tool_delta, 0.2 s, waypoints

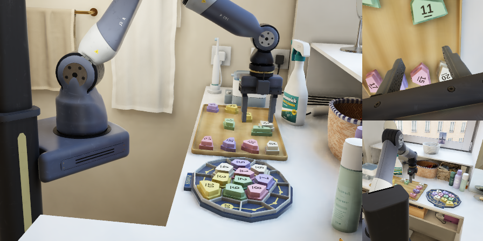R 227 339 1160, 0 100 0, 100 0 1, 64. Base. Camera 414, 1 29 96, 100 -4 0

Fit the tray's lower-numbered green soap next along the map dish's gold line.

R541518508500500485500 B500500500
